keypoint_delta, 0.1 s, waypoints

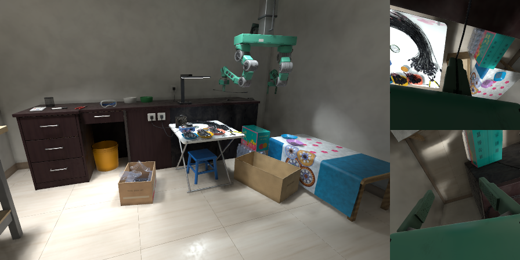R 978 224 2470, 0 100 0, -97 0 -23, 104. L 340 195 2298, 0 100 0, 96 0 28, 2. Base. Camera 1116, 0 28 96, 100 0 0

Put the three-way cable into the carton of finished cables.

R500500500 L500500500494500499502499502 B497499500
